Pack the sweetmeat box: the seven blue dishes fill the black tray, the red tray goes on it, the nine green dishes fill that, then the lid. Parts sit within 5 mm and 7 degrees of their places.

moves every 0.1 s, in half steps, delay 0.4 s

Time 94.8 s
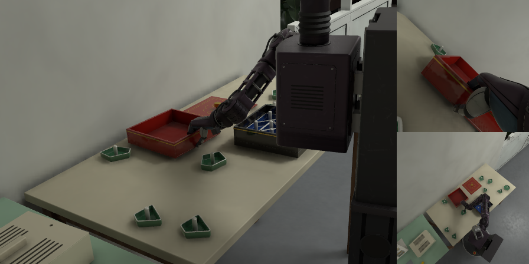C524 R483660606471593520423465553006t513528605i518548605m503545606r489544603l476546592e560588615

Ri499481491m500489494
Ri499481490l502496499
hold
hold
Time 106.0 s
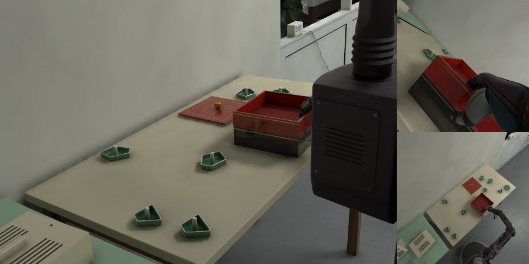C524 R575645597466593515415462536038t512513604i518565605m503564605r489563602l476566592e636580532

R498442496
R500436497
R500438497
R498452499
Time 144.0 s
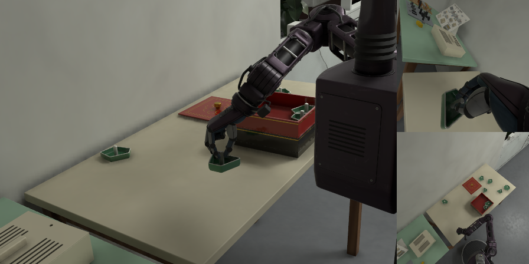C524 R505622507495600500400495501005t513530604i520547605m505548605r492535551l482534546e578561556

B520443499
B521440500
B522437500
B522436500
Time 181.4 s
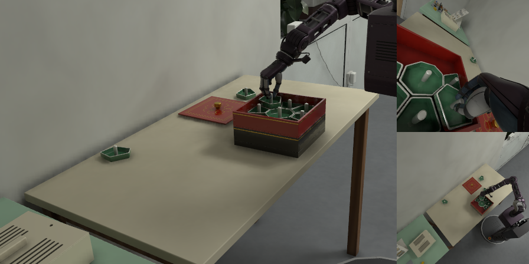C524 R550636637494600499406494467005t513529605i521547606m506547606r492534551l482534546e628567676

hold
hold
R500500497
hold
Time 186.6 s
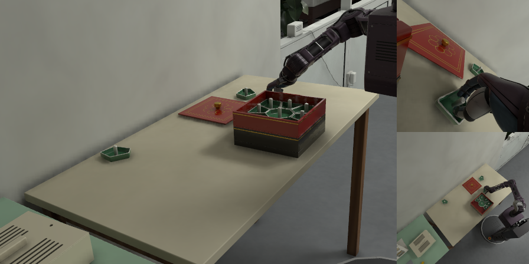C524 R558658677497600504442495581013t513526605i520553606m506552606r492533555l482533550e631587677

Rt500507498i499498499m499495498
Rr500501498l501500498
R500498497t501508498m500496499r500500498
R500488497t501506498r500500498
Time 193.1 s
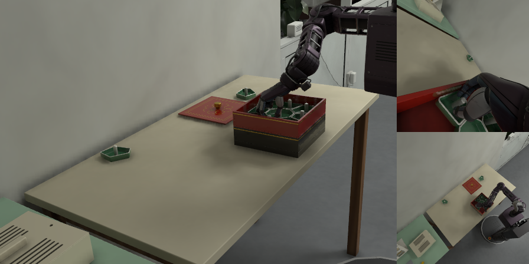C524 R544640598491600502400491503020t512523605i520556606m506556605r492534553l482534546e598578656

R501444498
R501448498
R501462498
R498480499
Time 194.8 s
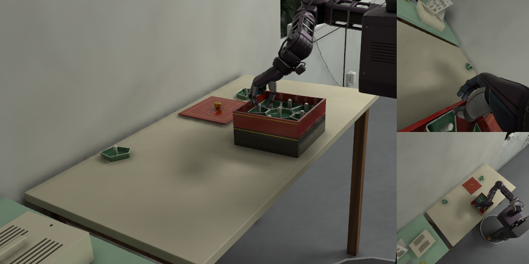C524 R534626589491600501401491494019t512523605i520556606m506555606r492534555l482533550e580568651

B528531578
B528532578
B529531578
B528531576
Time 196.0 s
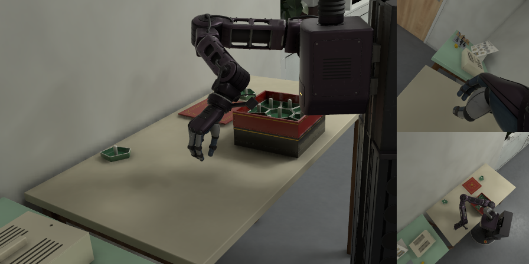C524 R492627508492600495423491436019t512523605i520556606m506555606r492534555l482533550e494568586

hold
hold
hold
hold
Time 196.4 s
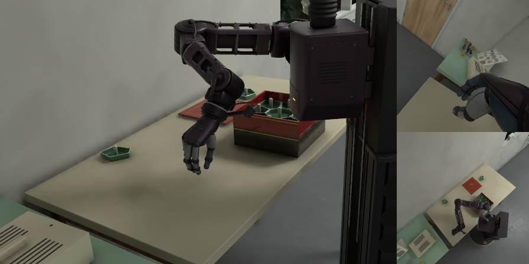C524 R491627496493600495429491430019t512523605i520556606m506555606r492534555l482533550e487568577

hold
R492502514500502500500
R480506532500504500500
R462510557500510500500
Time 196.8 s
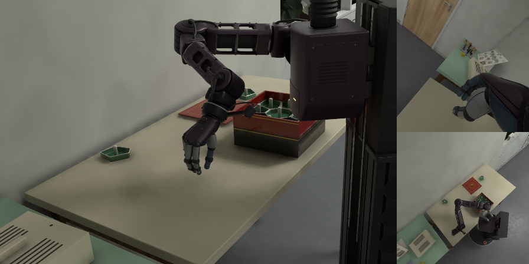C524 R491626496493600495429491430019t512523605i520556606m506555606r492534555l482533550e488568577

R447514578500516500500
R434518596501520498500e511504591
R427520605501520498500e519502597
R426518607501520498500e525504599
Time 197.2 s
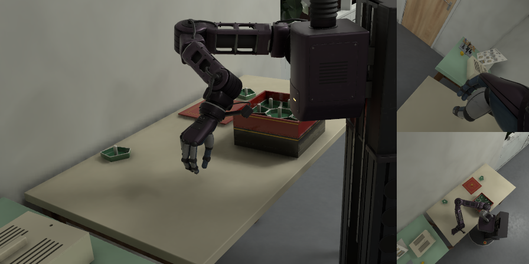C524 R488627501493600495427491432019t512523605i520556606m506555606r492534555l482533550e487569585

R425518609501522498500e530508593
R424520610501522498500e534508583
R425520609500520500500e535506574
R426520607502520501500e534506563
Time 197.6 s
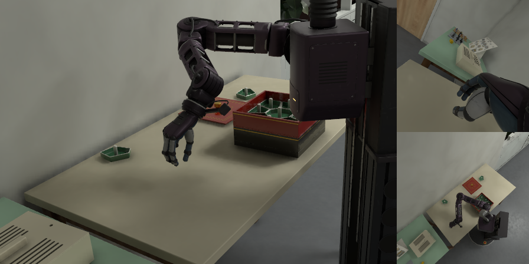C524 R473631522493600496418492443019t512523605i520556606m506555606r492534555l482533550e491571605

R426520607503522500500e530506551
R426520607501522498500e527506541
R423518607500522500500e521506530
R423518607500520500500e515504520
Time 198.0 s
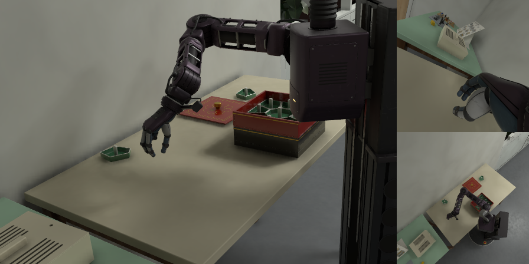C524 R456636546493600497410493456019t512523605i520556606m506555606r492534555l482533550e498572621

R425520609502520501500
R426518607502522501500
R430522602501522498500
R441526586500518500500
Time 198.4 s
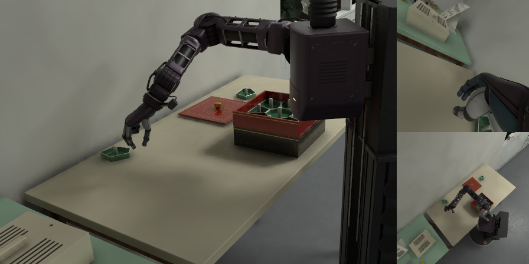C524 R440640570494600498404494471019t512523605i520556606m506555606r492534555l482533550e503573628

R454528565502514501500
R472526539502508501500
R487520518
R497510505
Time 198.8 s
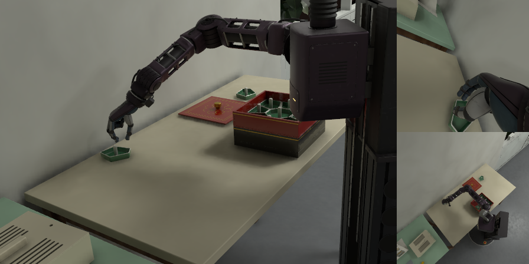C524 R424645592495600499401495486019t512523605i520556606m506555606r492534555l482533550e502577628

hold
hold
hold
hold
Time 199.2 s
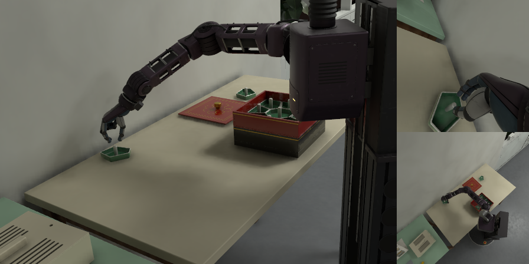C524 R418650600495600500401495491019t512523605i520556606m506555606r492534555l482533550e501581626

R503498495
hold
R502498497
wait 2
R501510498500502500500e496504495
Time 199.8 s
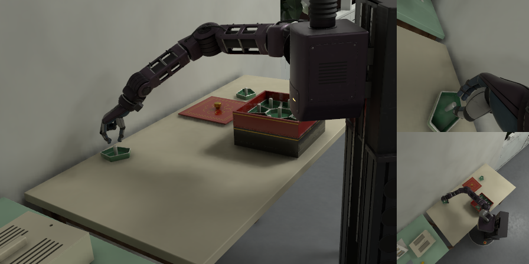C524 R419650600495600500401495490019t512523605i520556606m506555606r492534555l482533550e501581626

R501524498e494510491
R501528498e496516492
R501524498e497514493
R504518498
R502510497
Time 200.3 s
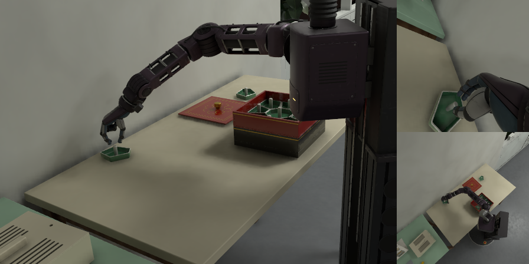C524 R419653600495600500400495491019t512523605i520556606m506555606r492534555l482533550e500582625

R501504498
hold
hold
hold
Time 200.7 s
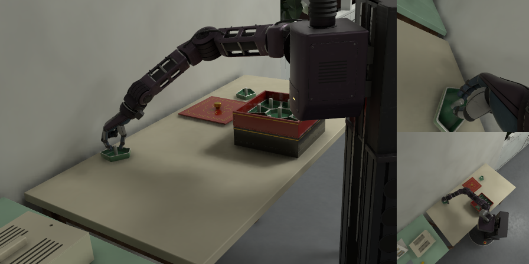C524 R419657600495600500401495491019t512523605i520556606m506555606r492534555l482533550e500584624

Rt500506500i500494500m500494500
hold
Rt500506500i500493500m500494500
Rt500506500i500493500m500496500
Rt500501499i500493499m499499499
Rt500503499i499496499m499497499
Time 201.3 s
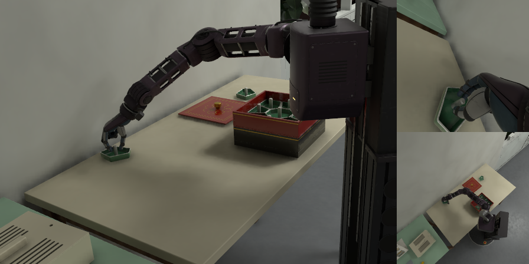C524 R418658600495600500401495491013t512526605i520553606m506552606r492534555l482533550e500584624

Rt501508498m499495498r500500499l501500499
Rt501508498i499500499r500500498l501500498
R503492500r500500497
R503480500t500506498l500500498
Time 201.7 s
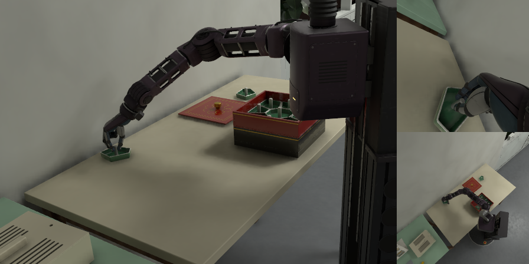C524 R418658600495600500401495491006t512529605i521545606m505550606r492534555l482533550e500584624

R502462497i499498499r499500498
R502444497
R502440497
R502450497r500501499l500501499
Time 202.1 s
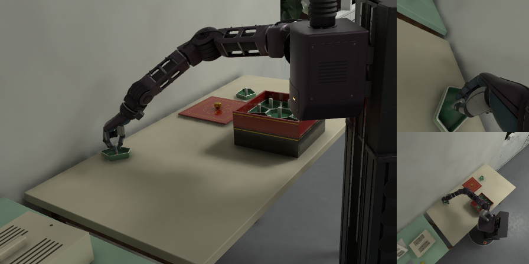C524 R419656600495600500400495491005t513530605i520547605m505549606r492534553l482533548e500583624

R501468498t499506498
R501486498
hold
Rl500500499
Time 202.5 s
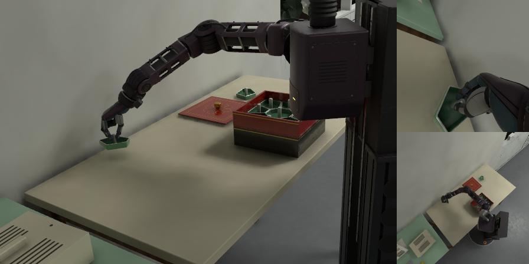C524 R419645600495600500401495491005t513530605i520547605m505549606r491534551l482533547e502578627

hold
B499498500
B495494500
B489488499
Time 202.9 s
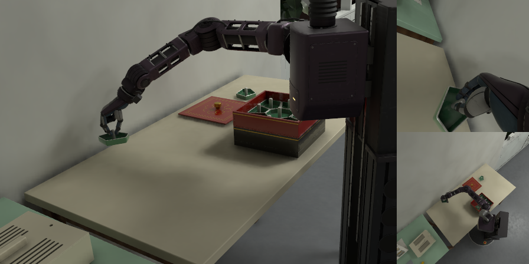C524 R418644600495600500400495491005t512530605i520547605m505549606r492535551l482534546e502577627

B482480499
B477473498
B472468498
B468463498
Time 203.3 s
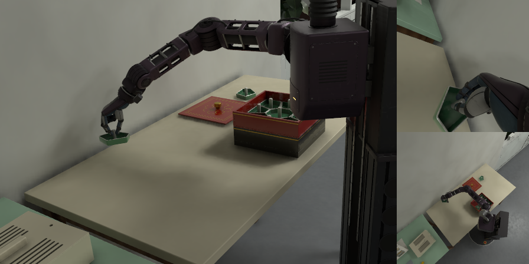C524 R420644602495600500400495491005t512530605i520547605m505549606r492535551l482534545e504577630

B463458498
B460454497
B457451497
B455449497
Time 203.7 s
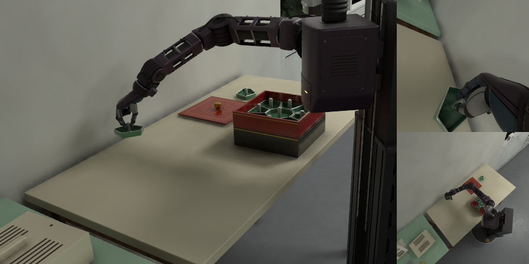C524 R433644617495600500400495492005t512530605i520547605m505549606r492535551l482534545e516577644

B454449497
B454448496
Rt498506498i500498500r500500499 B454448497
B455449497
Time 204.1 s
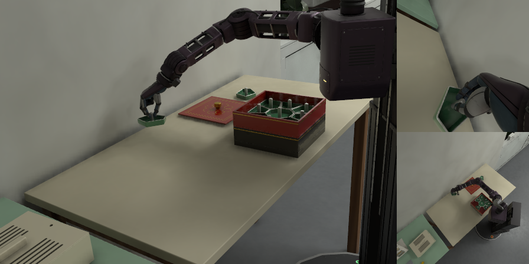C524 R452644640495600500400495493005t512530605i520547605m505549606r492535551l482534545e535577666

B458452497
B461455497
R501498496500500500500 B464459497
B468464498
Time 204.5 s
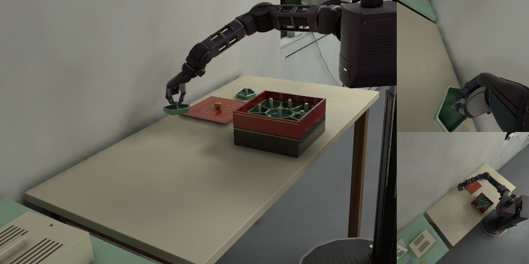C524 R472644664495600500400495494005t512530605i520546606m505549606r492535550l482534545e556577689

B473469498
B478474499
B484481499
B489488499
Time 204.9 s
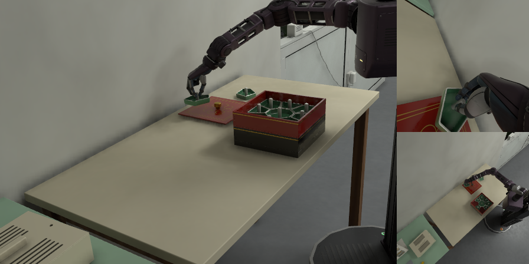C524 R489644683495600499400495495005t511530604i520546605m505549606r492535550l482534545e573577707

Rt501506498m500495497 B495494499
hold
hold
hold
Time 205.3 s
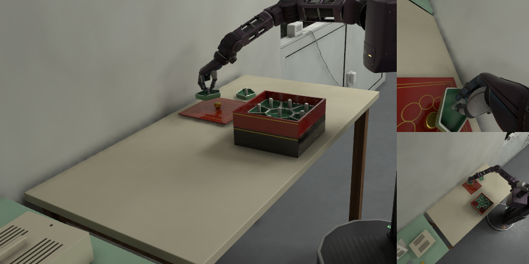C524 R497644692495600500400495495005t511530604i520546605m505549606r492535550l482534545e581577716

hold
hold
hold
hold
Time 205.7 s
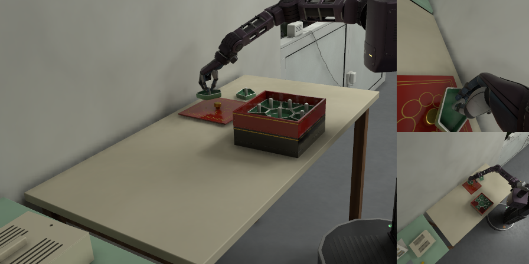C524 R497644692495600500400495495005t511530604i520546605m505549605r492535550l482534545e581577717

R507492483
R514486466500498500500
R527476441500494500500
R535468420500492500500
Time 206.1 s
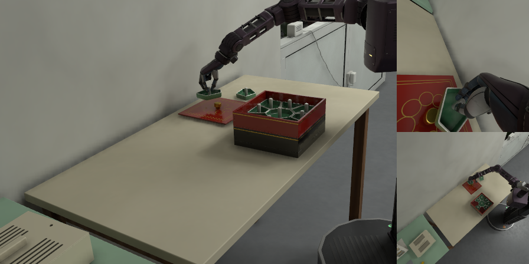C524 R497644693495600500400495495005t511530604i520546605m505549605r492535550l482534545e581577717

R542460400500492500500
R546458390500490500500e487470481
R548456384500490500500
R548458384501490498500
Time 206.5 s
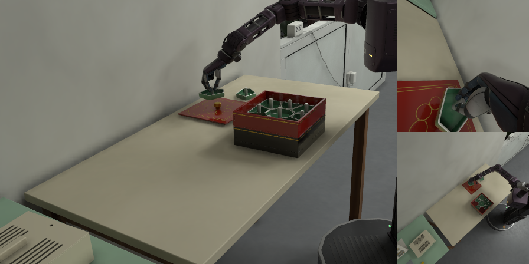C524 R502639681495600499400495492005t511530604i520546605m505549605r492535550l482534545e582574717

R548460384501490498500
R548460384498488499500e475472453
R548464384498488499500e473472444
R550472386500490500500e472478436
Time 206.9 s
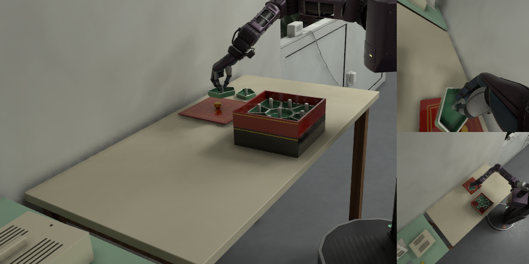C524 R512631658495600500401495485005t511530604i520546605m505549605r492535550l482534545e579568712

R551478384500490500500e472482429
R549484387500490500500
R541494401500490500500
R532502424500492500500
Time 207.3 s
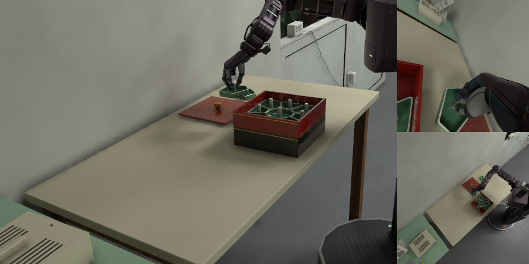C524 R522624634495600499403495477005t511530604i520546605m505549605r492535550l482534545e573563700

R521508453
R513510475498498499500
R505508489
hold
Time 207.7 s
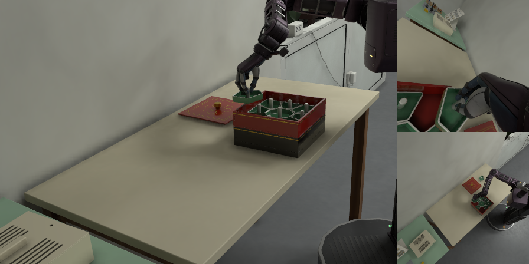C524 R530622613495600499405495471005t511530604i520546605m505549605r492535550l482534545e568562685

hold
hold
hold
hold
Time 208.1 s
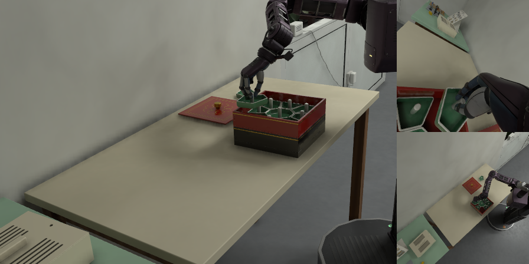C524 R532624610496600498405495470005t511530604i520546605m505549605r492535550l482534545e567563683

R503498500
R502498501502500501500
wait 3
R503502495496504502500
R503506492493508503500
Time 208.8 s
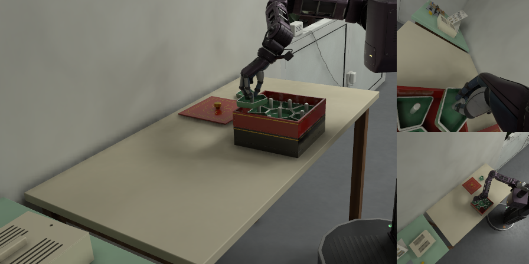C524 R532624610495600499405495470005t511530604i520546605m505549605r492535550l482534545e567563683

R503516495493508503500e498508496
R502528497e497516498
R501534498500500500500e497520498
R500536500
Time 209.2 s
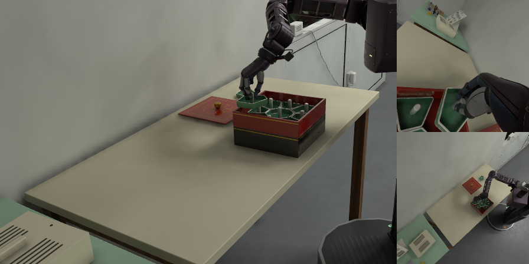C524 R532624609494600496404493473005t511530604i520546605m505549605r492535550l482534545e567564683

R503534500
R503528500
R503524500
R501522498
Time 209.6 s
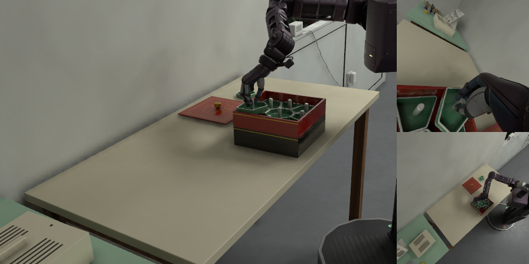C524 R532631609494600495404493474005t511530604i520546605m505549605r492535550l482534545e566568682

R501518498
R501514498
hold
R502502497
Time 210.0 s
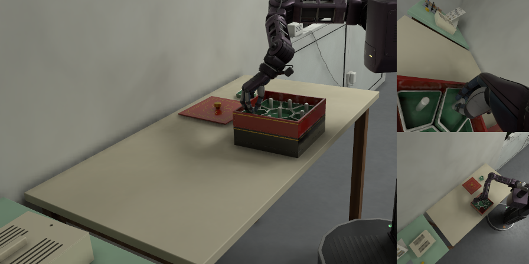C524 R532637609494600495404493474005t511530604i520546605m505549605r492535550l482534545e566573682

hold
R503500500
Rt501506498
hold
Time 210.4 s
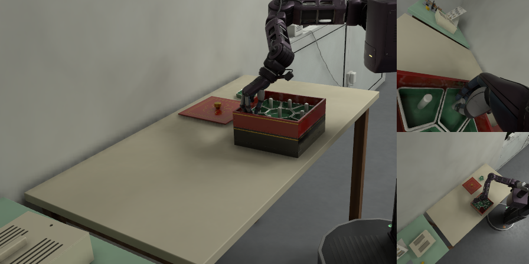C524 R532639609494600495404493474005t511530604i520546605m505549605r492535550l482534545e566574681

R501500498t501505499m500497499
Rt500502500i500499500m500499500
Rt500499500i500501500m500501500
Rt500497500i500504500m500503500
Rt500495500i500506500m500505500
Rt500494500i500509500m500506500r500500502l500500501
Rt501497500i500506500m500503500r500499504l501499503
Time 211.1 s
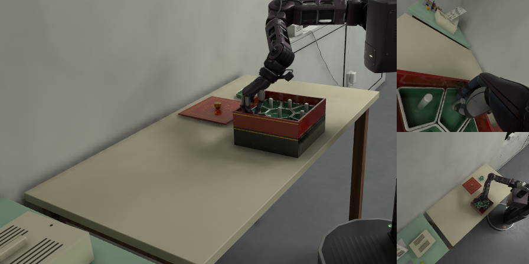C524 R532640609494600495404493474006t512529605i520546606m505550606r492535550l482534545e566574681

Rl501499503
R502496497l500500503
R502488497r500500502l500500502
R503476500
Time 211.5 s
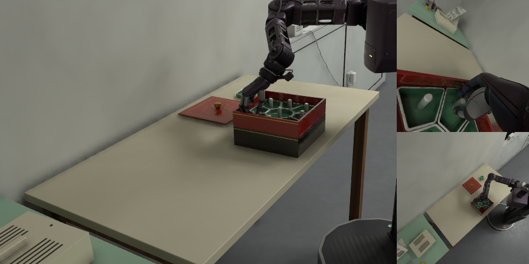C524 R532640609494600495404493474019t512523605i520554605m505556606r492534552l482533547e566574681

R503460507
R503450517e508458520
R504456540
R504468567
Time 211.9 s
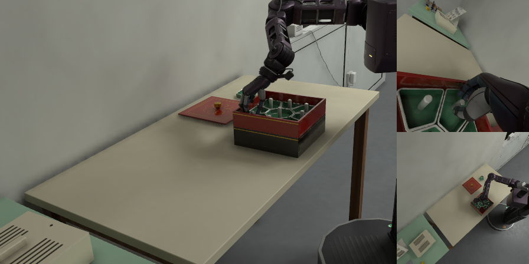C524 R532637609494600495404493474019t513524605i520555606m505555605r492534555l482533550e566573682

R505486597
R506500619503500500500e543494605
R507510628e553498604
R507514628e563504601
